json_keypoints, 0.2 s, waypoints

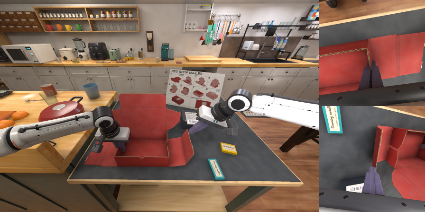R 528 -164 108, 29 37 -88, 4 91 40, 0. L 485 190 23, 18 0 -98, 3 100 0, 2. Base. Head 0 34. Camera 158 -1 515, 83 0 -56, 0 -100 0
{"right": {"points": [493.2, -208.8, 214.0, 527.9, -173.1, 104.4, 528.8, -154.8, 112.5]}, "left": {"points": [463.7, 191.0, 141.0, 485.4, 201.7, 23.0, 484.8, 179.3, 22.9]}, "base": [0.0, 0.0, 0.000], "head": [-0.001, 0.600]}

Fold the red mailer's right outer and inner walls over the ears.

{"right": {"points": [481.5, -184.4, 223.1, 528.7, -141.7, 120.9, 529.5, -124.2, 130.6]}, "left": {"points": [463.7, 190.4, 138.1, 485.1, 199.6, 20.0, 484.5, 179.4, 20.0]}}
